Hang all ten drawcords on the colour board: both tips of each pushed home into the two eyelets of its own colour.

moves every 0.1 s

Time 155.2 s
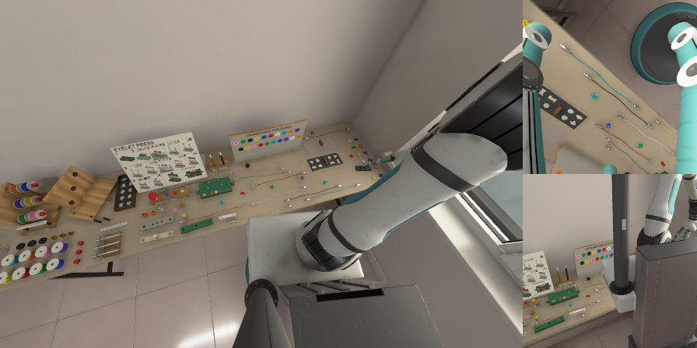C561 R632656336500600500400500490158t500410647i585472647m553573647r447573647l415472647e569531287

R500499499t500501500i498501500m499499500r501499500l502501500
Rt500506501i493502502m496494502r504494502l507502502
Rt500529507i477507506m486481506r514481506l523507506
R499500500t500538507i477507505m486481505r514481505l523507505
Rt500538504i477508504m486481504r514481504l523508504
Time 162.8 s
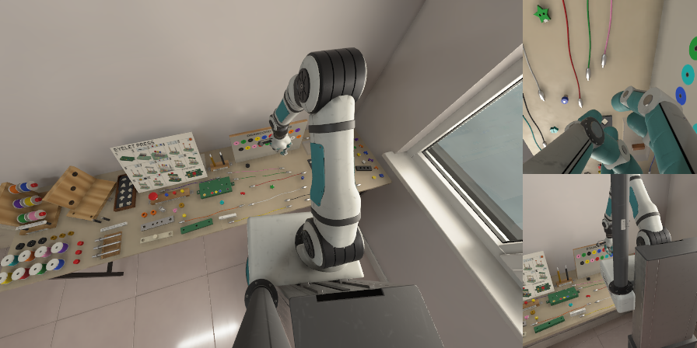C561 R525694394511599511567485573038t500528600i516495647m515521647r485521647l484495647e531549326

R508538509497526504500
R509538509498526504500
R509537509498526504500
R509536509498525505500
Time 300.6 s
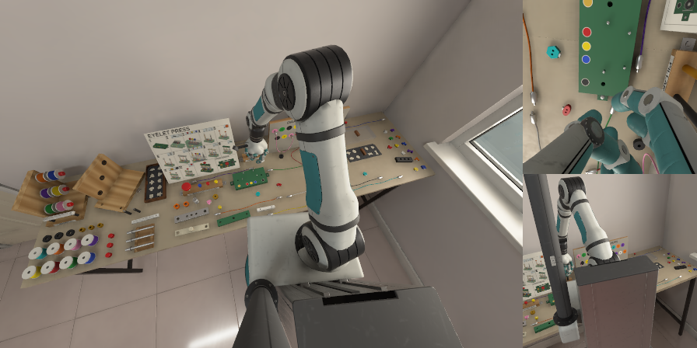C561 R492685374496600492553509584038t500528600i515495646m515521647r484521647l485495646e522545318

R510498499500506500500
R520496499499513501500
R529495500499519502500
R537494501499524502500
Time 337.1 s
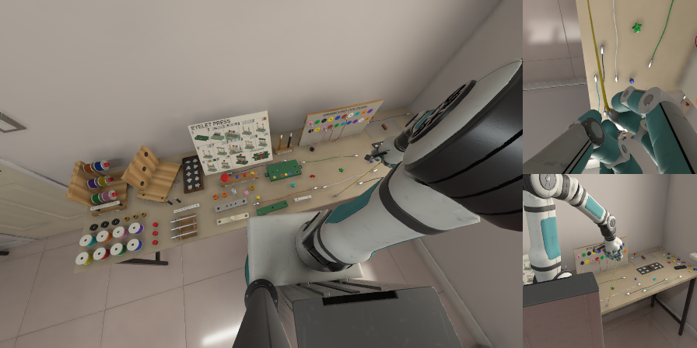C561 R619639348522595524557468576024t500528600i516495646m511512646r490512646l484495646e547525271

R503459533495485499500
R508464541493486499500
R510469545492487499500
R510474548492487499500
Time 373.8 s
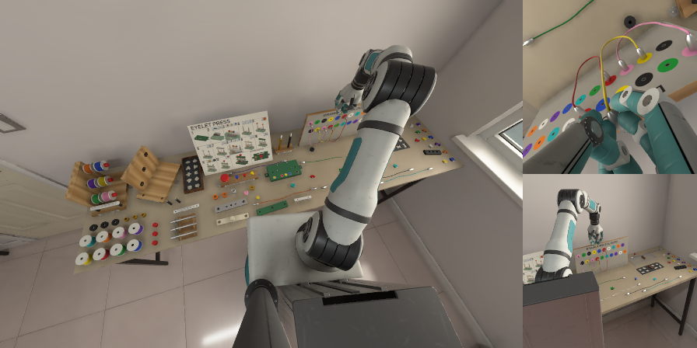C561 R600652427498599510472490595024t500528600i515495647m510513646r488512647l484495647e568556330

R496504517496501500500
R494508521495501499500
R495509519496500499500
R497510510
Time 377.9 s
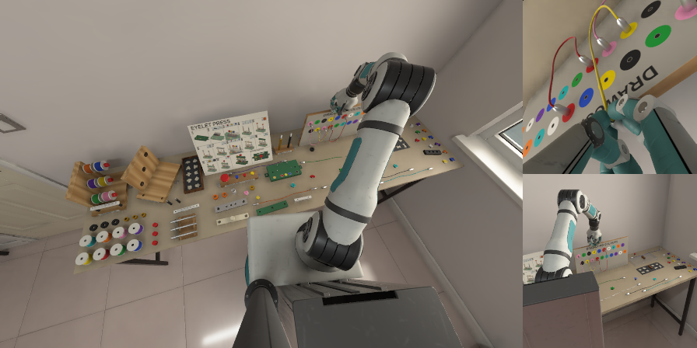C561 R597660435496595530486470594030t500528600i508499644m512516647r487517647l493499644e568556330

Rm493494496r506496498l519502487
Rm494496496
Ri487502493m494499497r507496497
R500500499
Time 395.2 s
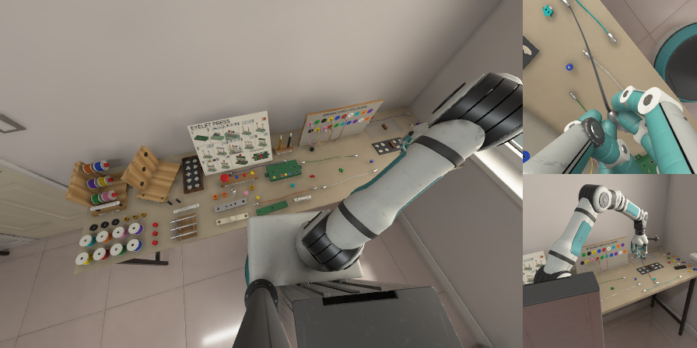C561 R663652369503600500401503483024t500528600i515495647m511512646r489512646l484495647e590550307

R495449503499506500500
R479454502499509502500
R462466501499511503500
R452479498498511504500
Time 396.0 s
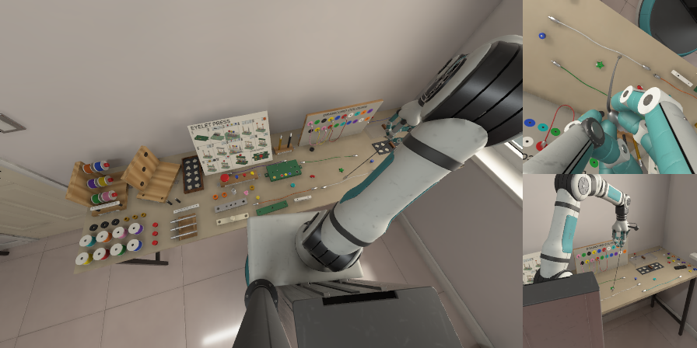C561 R628631368493600497401494514024t500528600i515495647m510512646r489512646l484495647e571535298

R445492497499512506500
R446492496499511505500
R450493497500510505500
R456493497500509505500
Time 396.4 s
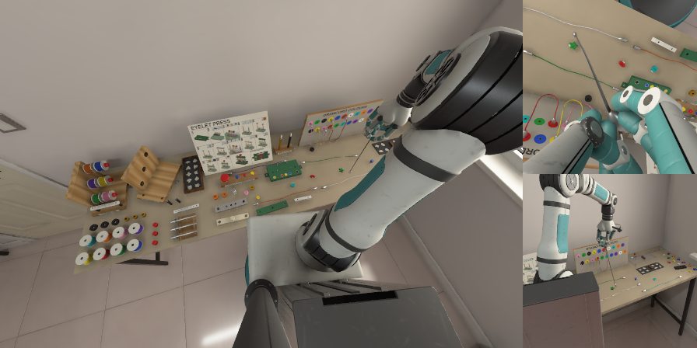C561 R605628367486599498406487530024t500528600i515495647m510512646r489512646l484495647e561530291

R464494498500508504500
R473496498500506503500
R486498498500503502500
R496499499
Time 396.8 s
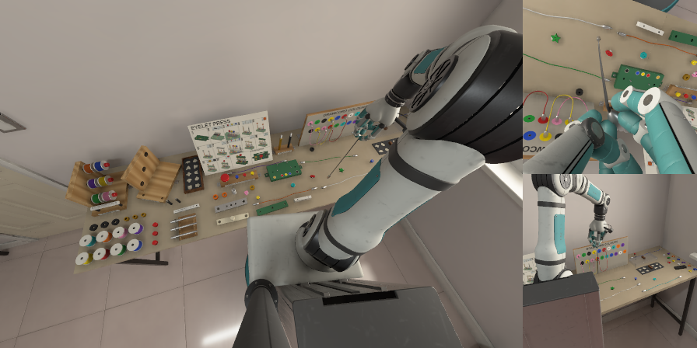C561 R596627366483598499409484537024t500528600i515495647m510512646r489512646l484495647e557528287

R500499499500500501500
hold
hold
hold
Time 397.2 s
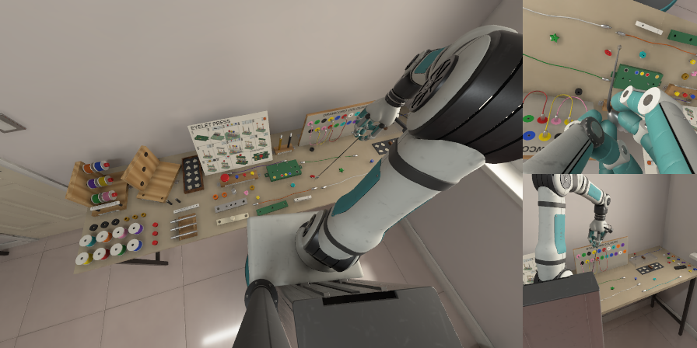C561 R596627366482598499409484537024t500528600i515495647m510512646r489512646l484495647e556528287

hold
R501500499
hold
hold
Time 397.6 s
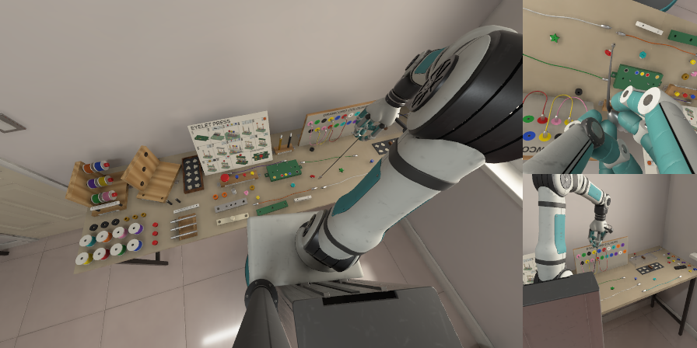C561 R596627366482598499409484537024t500528600i515495647m510512646r489512646l484495647e557528287

hold
hold
hold
B500498500
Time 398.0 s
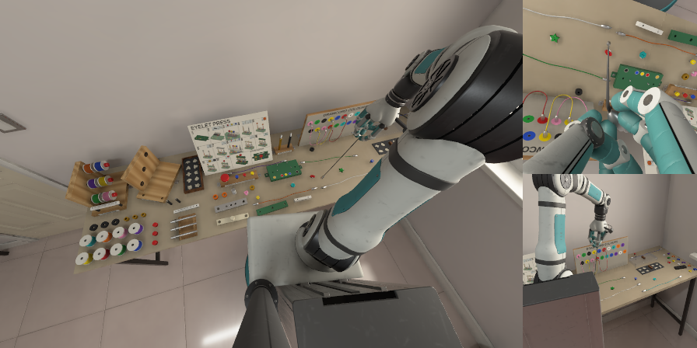C561 R596627366482598499409484537024t500528600i515495647m510512646r489512646l484495647e557528287

B501494500
B503487500
B504480500
B505473500
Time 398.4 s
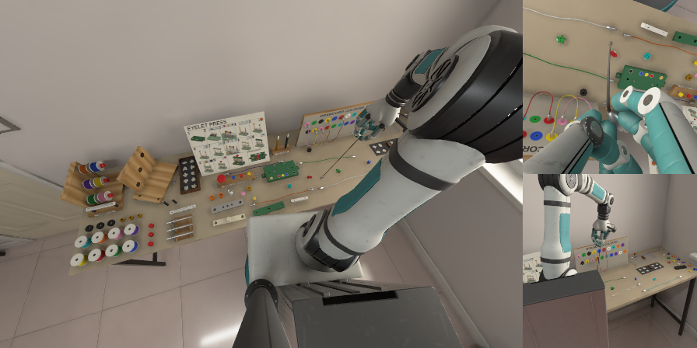C561 R596627366482598499409484537024t500528600i515495647m510512646r489512646l484495647e556528287

B506466500
B507460500
B508455500
B509450500
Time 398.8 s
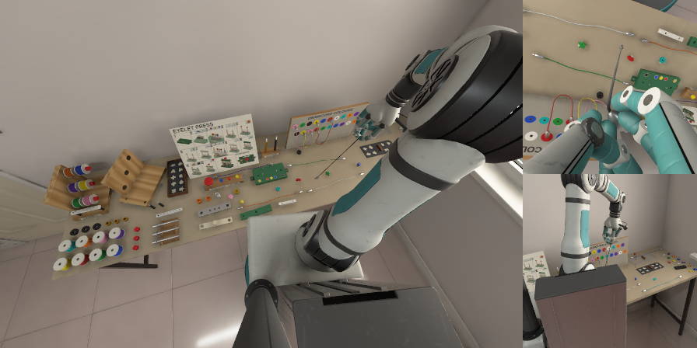C561 R596627366482598499409484537024t500528600i515495647m510512646r489512646l484495647e554528287

B510445500
B511441500
B512438500
B512435500
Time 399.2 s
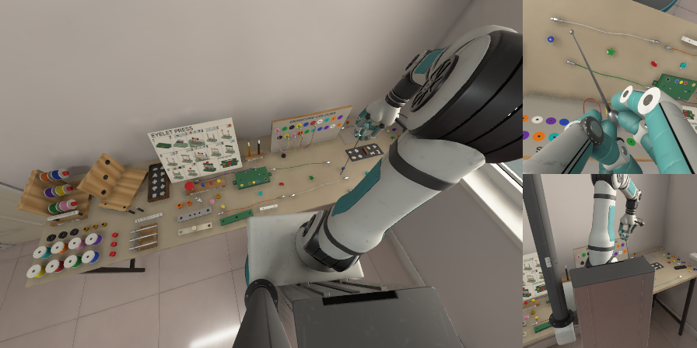C561 R596627366482598499409484537024t500528600i515495647m510512646r489512646l484495647e553528286

B512432500
B513431500
B513430499
B513430499
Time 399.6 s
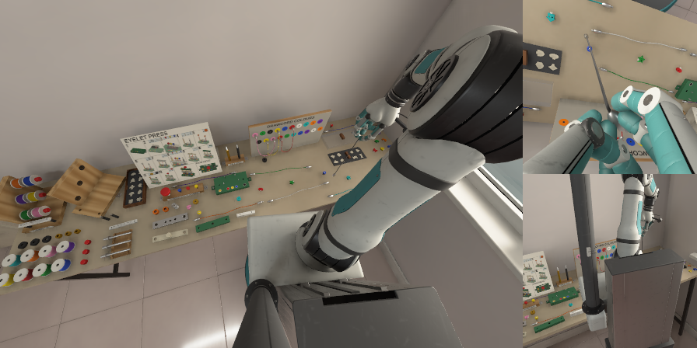C561 R596627366482598499409484537024t500528600i515495647m510512646r489512646l484495647e553528286

B513430500
B512431500
B512433500
R500499499 B512436500
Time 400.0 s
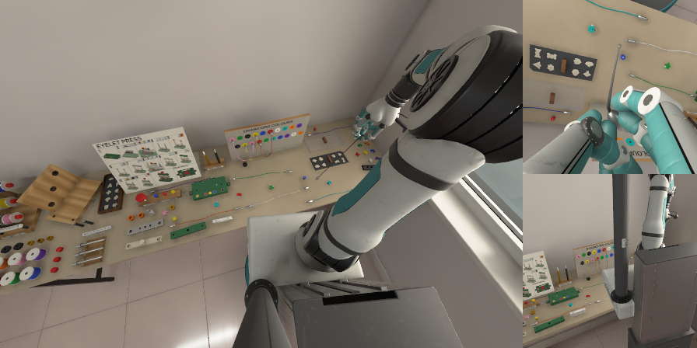C561 R596627366482598499409484537024t500528600i515495647m510512646r489512646l484495647e553528286

B512439500
B510442500
B510447500
B509452500
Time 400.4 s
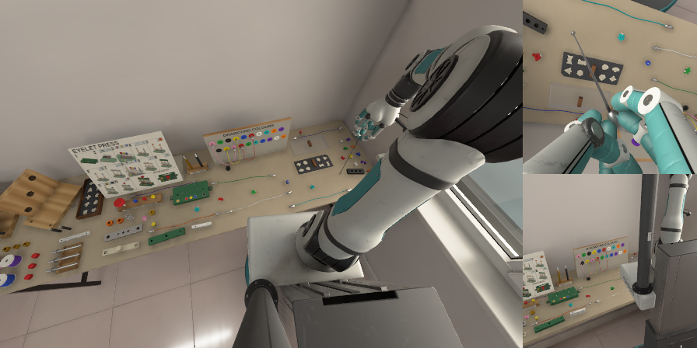C561 R596627367482598499409483537024t500528600i515495647m510512646r489512646l484495647e553528286

B508457500
B506463500
B506469500
B505475500
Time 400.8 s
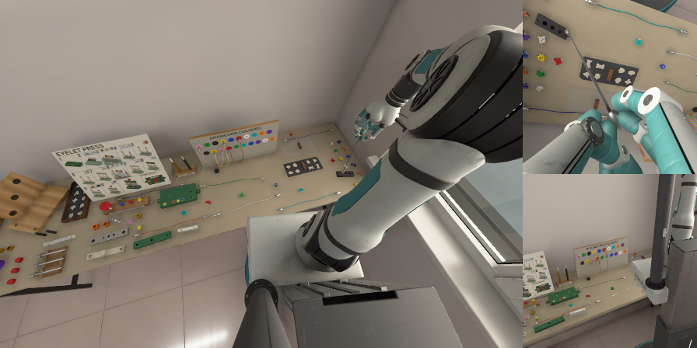C561 R596627366482598499409483537024t500528600i515495647m510512646r489512646l484495647e555528287

B503482500
B502489500
hold
hold
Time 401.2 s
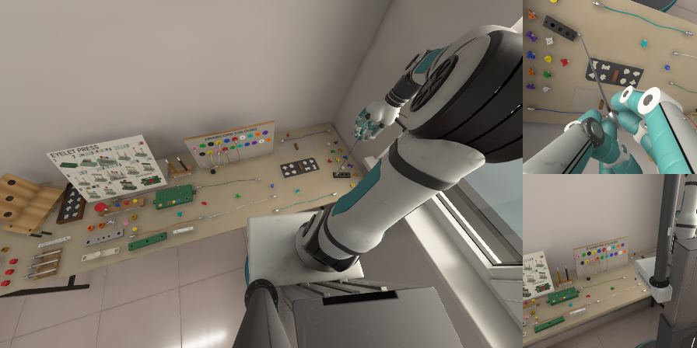C561 R596627366482598499409483537024t500528600i515495647m510512646r489512646l484495647e556528287

hold
hold
hold
hold
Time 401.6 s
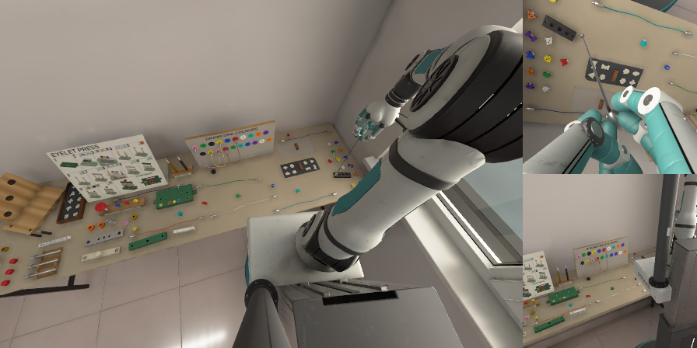C561 R596627367482598499409484537024t500528600i515495647m510512646r489512646l484495647e557528287

hold
R489500498500502500500
R477501496501504499500
R464502494502507498500
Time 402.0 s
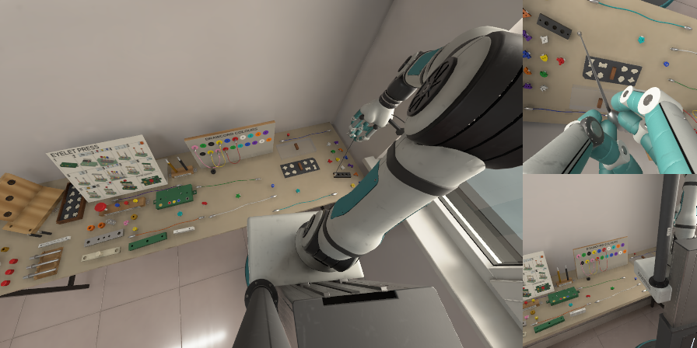C561 R589628366483599500410484541024t500528600i515495647m510512646r489512646l484495647e554527285

R453503492502509498500
R447503491502510498500
R444503492501511498500
R444504492501511498500
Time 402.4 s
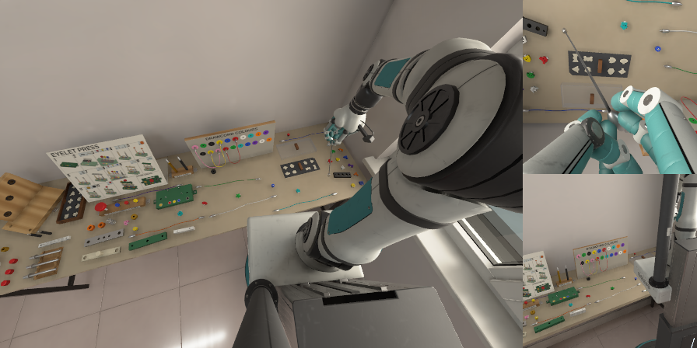C561 R566630363487599505417487555024t500528600i515495647m510512646r489512646l484495647e546525273

R444504492502511498500
R444504492502512498500
R444504492501511498500
R443504493501511498500
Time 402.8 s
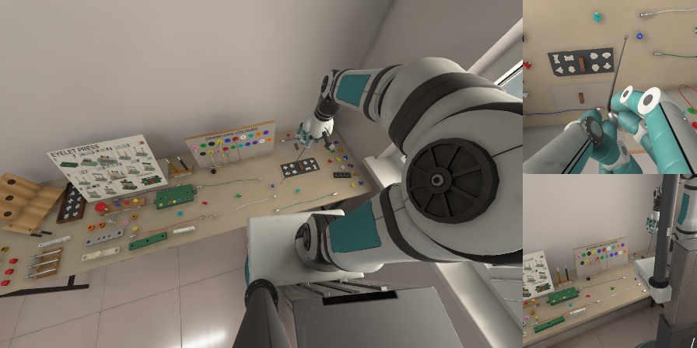C561 R541632359493599509427489568024t500528600i515495647m510512646r489512646l484495647e544525263

R443503493501511498500
R444504493501511498500
R444504494501511498500
R443504494500511498500
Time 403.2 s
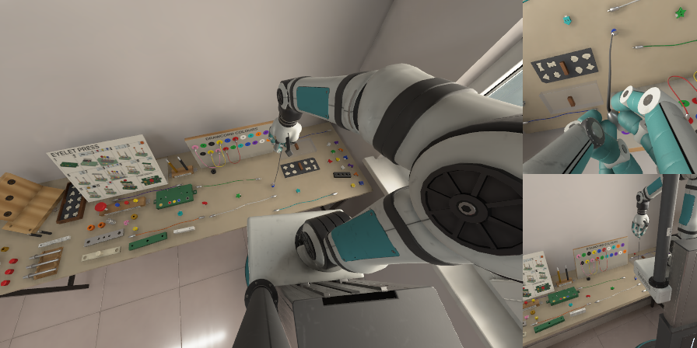C561 R516634356500599512439491579024t500528600i515495647m510512646r489512646l484495647e546525262

R443504494500511498500
R443504494501511499500
R443503494501511499500
R444503494501511500500
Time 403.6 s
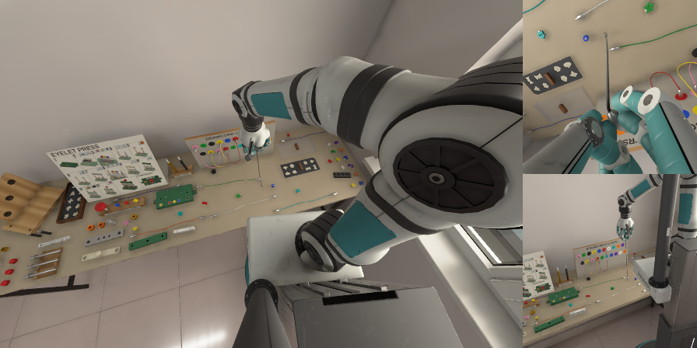C561 R491635353505599513453491588024t500528600i515495647m510512646r489512646l484495647e542525271

R444503494501511500500
R444503494501511501500
R443503494502511502500
R444502494503510504500
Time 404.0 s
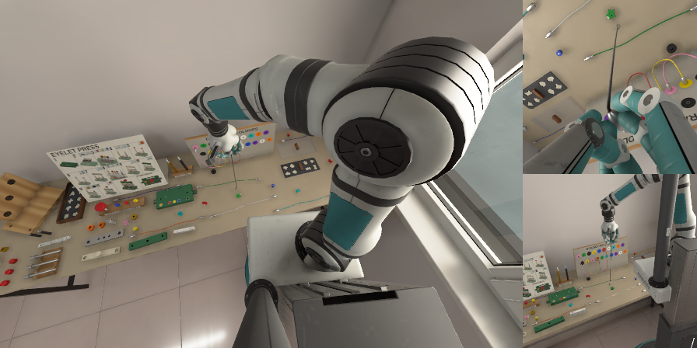C561 R466637350506599514469488594024t500528600i515495647m510512646r489512646l484495647e531527280

R446501493505510505500
R450500493506509506500
R455499494506508507500
R464500496505506506500
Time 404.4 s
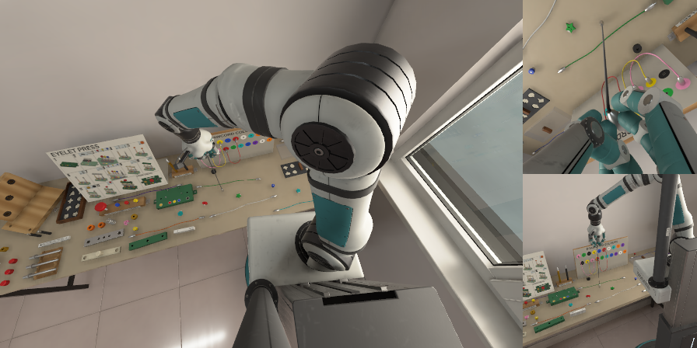C561 R444637347501598522483478596024t500528600i515495647m510512646r489512646l484495647e521529283

R473501499504504504500
R478503503503503503500
R482506507501502503500
R487509511
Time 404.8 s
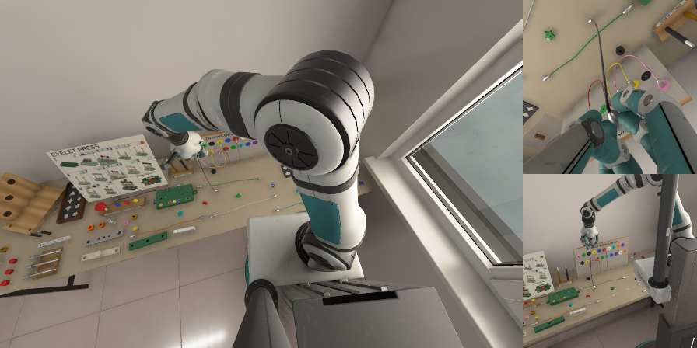C561 R435640349498597525488475596024t500528600i515495647m510512646r489512646l484495647e515532286

R491510515499500501500
R495511517498498501500
R499512518497497501500
R500511518497497500500
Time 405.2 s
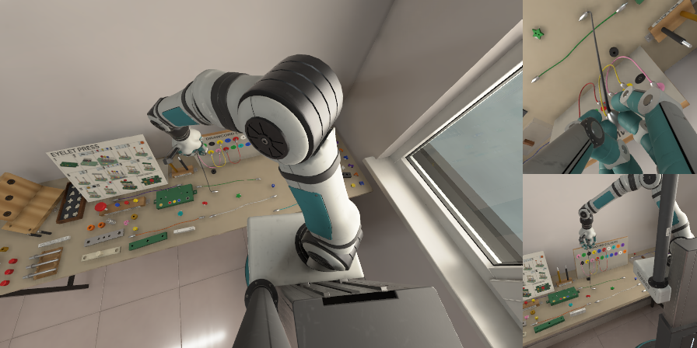C561 R432645357497598521485479597024t500528600i515495647m510512646r489512646l484495647e509536291

R501510519496497500500
R501509523496496500500
R502509528496495500500
R502509532496495499500
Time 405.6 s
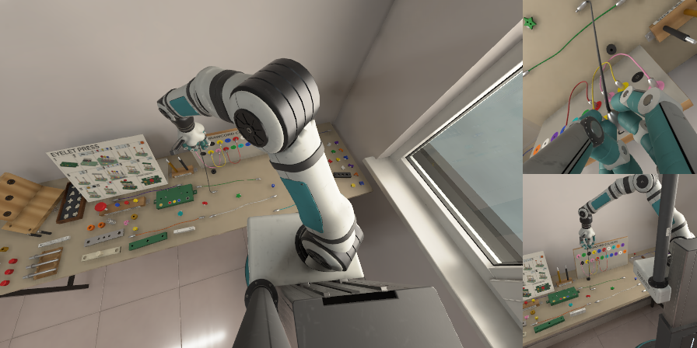C561 R432650368497599515479485597024t500528600i515495647m510512646r489512646l484495647e505541299

R503507533497495499500
R503505528497495500500
R502502519498496500500
R502500509
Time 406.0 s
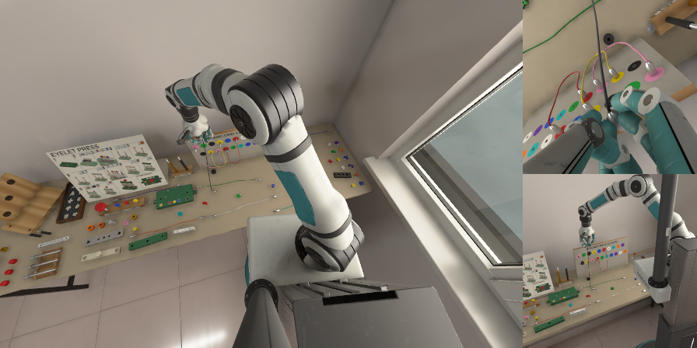C561 R432652378497599510472489596024t500528600i515495647m510512646r489512646l484495647e502547307

hold
hold
hold
R501499499500500500500
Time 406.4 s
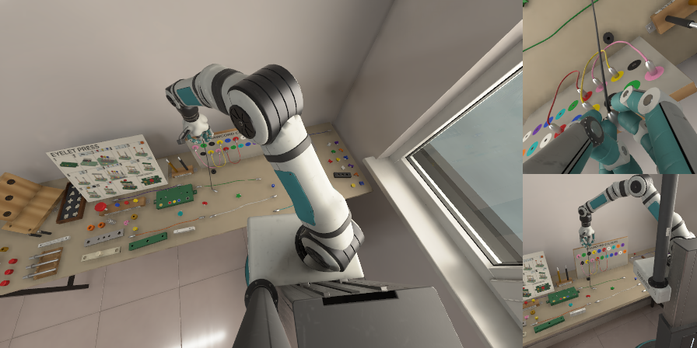C561 R432652379497599510472489596024t500528600i515495647m510512646r489512646l484495647e502547308

hold
hold
hold
R501499501
